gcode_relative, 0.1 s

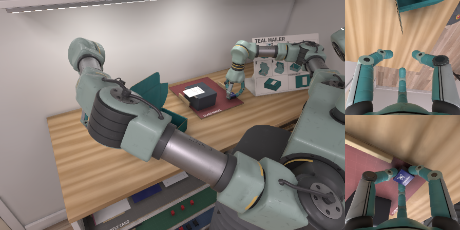R 430 -461 26, 0 0 -100, -89 45 0, 32, tips 0 -21 145, 23 11 146, -24 12 146. L 620 196 169, -3 0 -100, -94 -35 3, 48, tips 0 32 146, 28 -16 147, -27 -16 147. Base. Camera 117 521 650, 45 -65 -62, -81 -59 3

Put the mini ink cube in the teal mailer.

T1 G91 G1 X-0.1 Y-0.1 Z12.8 A0.0 B0.0 C0.0 S17.9
T2 G91 G1 X0.0 Y0.0 Z0.0 A0.0 B0.0 C0.0 S48.3
